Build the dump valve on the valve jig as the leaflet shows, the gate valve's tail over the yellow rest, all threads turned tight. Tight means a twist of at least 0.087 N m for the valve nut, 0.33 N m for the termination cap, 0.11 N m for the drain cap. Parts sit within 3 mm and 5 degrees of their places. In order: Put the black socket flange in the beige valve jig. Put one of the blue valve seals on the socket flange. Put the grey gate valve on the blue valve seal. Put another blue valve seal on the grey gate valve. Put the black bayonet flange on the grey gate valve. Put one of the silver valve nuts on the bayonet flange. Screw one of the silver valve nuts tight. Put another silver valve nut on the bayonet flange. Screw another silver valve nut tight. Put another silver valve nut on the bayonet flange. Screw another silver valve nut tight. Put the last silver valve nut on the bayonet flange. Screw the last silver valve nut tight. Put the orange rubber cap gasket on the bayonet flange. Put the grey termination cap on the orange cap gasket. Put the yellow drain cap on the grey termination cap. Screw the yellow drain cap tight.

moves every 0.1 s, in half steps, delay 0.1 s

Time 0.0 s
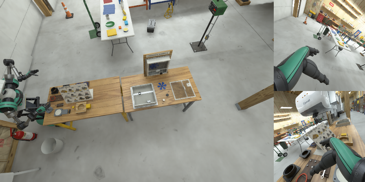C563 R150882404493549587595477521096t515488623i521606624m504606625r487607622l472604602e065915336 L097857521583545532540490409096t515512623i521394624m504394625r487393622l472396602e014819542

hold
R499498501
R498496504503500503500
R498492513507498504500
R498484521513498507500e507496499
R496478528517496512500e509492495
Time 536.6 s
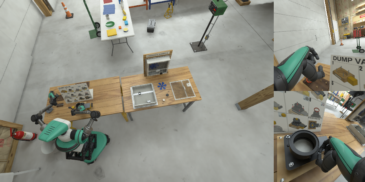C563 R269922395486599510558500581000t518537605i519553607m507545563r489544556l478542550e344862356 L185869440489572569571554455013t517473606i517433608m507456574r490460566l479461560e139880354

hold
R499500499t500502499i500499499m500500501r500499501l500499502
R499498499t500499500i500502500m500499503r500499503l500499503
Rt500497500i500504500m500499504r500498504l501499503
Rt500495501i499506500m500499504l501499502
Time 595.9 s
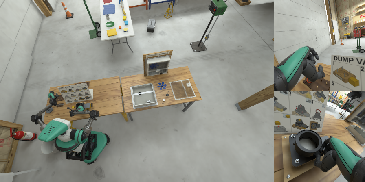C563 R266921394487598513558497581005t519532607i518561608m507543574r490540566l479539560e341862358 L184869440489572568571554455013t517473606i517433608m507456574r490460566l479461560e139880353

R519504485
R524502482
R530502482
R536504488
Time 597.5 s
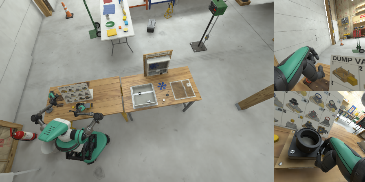C563 R269921395485598512525492597005t518532607i518562608m507543574r490540566l479539560e354864350 L185869440489572569571554455013t517473606i517433608m507456574r490460566l479461560e140880354

hold
R500502500
R499506501i500501500
R497506500
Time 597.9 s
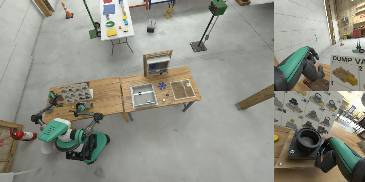C563 R269921395485598512525492597006t518532607i518562607m507543574r490540566l479539560e353864350 L185869440489572569571554455013t517473606i517433608m507456574r490460566l479461560e139880354

R500508500
R500508500
R501510501e499498501
hold
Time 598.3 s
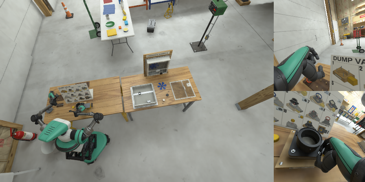C563 R268922395485598512524491597006t518532605i518563608m507543574r490540566l479539560e353865350 L185869439489572569571554455013t517473606i517433608m507456574r490460566l479461560e139880354

hold
R501508504
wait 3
R503508506500502500500t499500501i500499500
R504508507t499504501i500495500
hold
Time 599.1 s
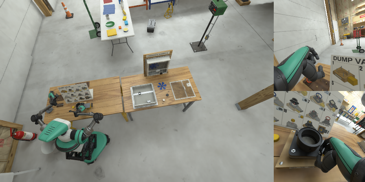C563 R268922395485598513525491596006t518532605i518563608m507543574r490540566l479539560e353864350 L185869439489572569571554455013t517473606i517433608m507456574r490460566l479461560e139880354

hold
Ri501495500
Rt500496501
Ri501495500
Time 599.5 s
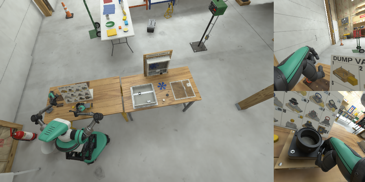C563 R268922395485598513525491596000t518536605i519558608m507543574r490540566l479539560e353864350 L185869439489572569571554455013t517473606i517433608m507456574r490460566l479461560e139880354

Ri500495500
Rt500501501i500498499
Rt501509498i501493496m500500497r500500498l500500498
Rt501516494i502488491r500500497l501500497
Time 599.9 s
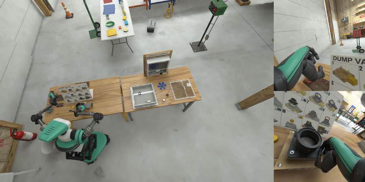C563 R269922396485598513525491596002t518532605i519554608m507544575r490540566l479539560e353864350 L185869439489572569571554455013t517473606i517433608m507456574r490460566l479461560e139880354

Rt502516493i503486491
Rt501514493m500500497r500500497l501501497
Ri502485491m500500497r500500497
R500508500500504500500t502515492r500500497l501500498
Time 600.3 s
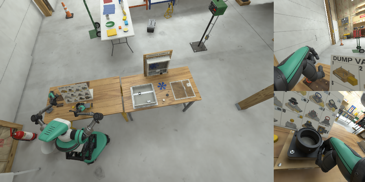C563 R269922395486598513525491596000t518537605i519553607m507544571r490540563l479540556e353864350 L185869439489572569571554455013t517473606i517433608m507456574r490460566l479461560e139880354

R499510499501514501500i503485490m500500497r500500497l500500498
R499510496500526500500i503485489m500500497r500500497l500500498
R497510494499532501500t503516492i503484489m500500497l500501498
R497510494499534501500m500500497r500501498l500501498
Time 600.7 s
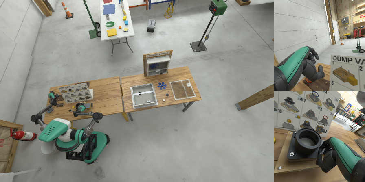C563 R269922395487598515537491592000t516537605i519553608m507545568r491540559l478540554e348863353 L185869439489572569571554455013t517473606i517433608m507456574r490460566l479461560e139880354

R497510494500534500500m500500497e458494526
R499510496500534500500l500501498e458492523
R499510496500534500500m500500497r499501499
R499512496499534501500
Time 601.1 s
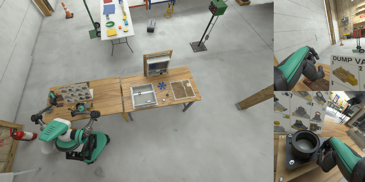C563 R269922395490598518558491581000t514538604i519553608m507545565r491541557l478541552e341862358 L185869440489572569571554455013t517473606i517433608m507456574r490460566l479461560e139880354

R497512494497534500500r499501499e459488517 Le500500500
R497510494497534500500r500501499e457474510
R497510494499534499500e452468507
R496510496500530500500r500501499e456476506
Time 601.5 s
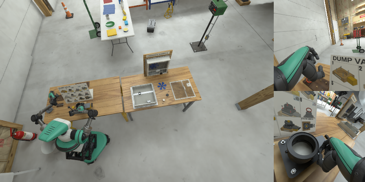C563 R269922395494598519574491567000t514539604i519553608m507545563r490542556l477542551e335859359 L185869440489572569571554455013t517473606i517433608m507456574r490460566l479461560e140880354

R496510496500518500500e470484503
hold
hold
hold
